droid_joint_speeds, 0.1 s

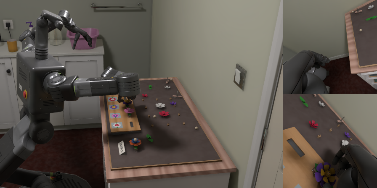R joints 113 47 -110 132 -128 77 -82, 451 -149 63, 4 2 -100, 100 -9 4, 27, tips 16 18 106, 16 76 108, 6 44 74, -10 40 66, -21 39 60. L joints 118 79 -70 123 -91 94 -137, 401 338 264, 0 0 -100, -100 0 0, 96, tips 15 12 123, 21 -106 124, 4 -106 125, -13 -107 122, -28 -104 102. Torso joints 203. Base. Camera -379 -1551 893, 50 75 -43, 84 -54 2

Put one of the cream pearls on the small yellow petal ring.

[0.21, 0.16, 0.13, -0.17, 0.36, 0.15, -0.12, 0.72, 0.000, 0.000, 0.000, 0.000, 0.000, 0.000, 0.000, 0.000, 0.000, 0.000, 0.000, 0.000, 0.000, 0.000, 0.000, 0.00, 0.00, 0.00, 0.00, 0.00, 0.00, 0.00, 0.00, 0.000, 0.000, 0.000, 0.000, 0.000, 0.000, 0.000, 0.000, 0.000, 0.000, 0.000, 0.000, 0.000, 0.000, 0.000, 0.000, 0.000, 0.000, 0.00]
